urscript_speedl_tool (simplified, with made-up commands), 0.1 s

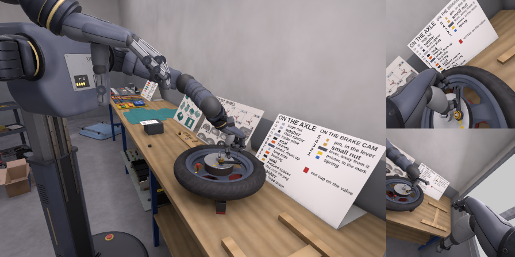R -108 64 382, 25 97 7, 93 -26 27, 96, tips 15 -11 124, 21 103 125, 4 105 126, -13 105 122, -28 103 103. L 165 363 722, 0 100 -1, -92 0 -39, 15, tips 15 -25 124, 16 -68 125, 6 -43 74, -9 -40 66, -21 -39 60. Base. Camera 523, 1 34 94, 100 -2 0

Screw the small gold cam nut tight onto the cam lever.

right: speedl(in_tool([0.000, 0.000, 0.000, 0.00, 0.00, 0.00]), a=5)
right: rq_move(0)
right: set_thumb([0.000, 0.000, 0.000])
right: set_index([0.000, 0.000, 0.000])
right: set_middle([0.000, 0.000, 0.000])
right: set_ring([0.000, 0.000, 0.000])
right: set_little([0.000, 0.000, 0.000])
left: speedl(in_tool([0.018, -0.032, 0.003, 0.01, -0.02, -1.04]), a=5)
left: rq_move(214)
left: set_thumb([0.000, 0.000, 0.000])
left: set_index([0.000, 0.000, 0.000])
left: set_middle([0.000, 0.000, 0.000])
left: set_ring([0.000, 0.000, 0.000])
left: set_little([0.000, 0.000, 0.000])
set_base([0.000, 0.000, 0.00])
